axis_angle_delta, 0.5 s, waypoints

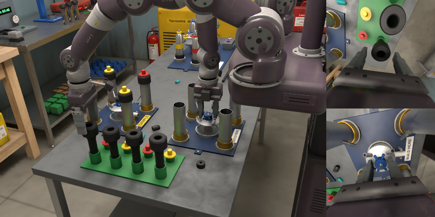R 245 -43 82, 0 0 -100, -100 -4 0, 42. L 560 247 160, 0 0 -100, -11 99 0, 74. Base. Camera -17 951 681, 36 -80 -48, -93 -37 -6

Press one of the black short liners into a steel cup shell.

right position: 0.0 0.0 -0.1; rotation: 0.64 -0.75 0.15 0.1
left position: -0.1 -0.1 -1.2; gripper: 4.2
base: 0.0 0.0 0.0
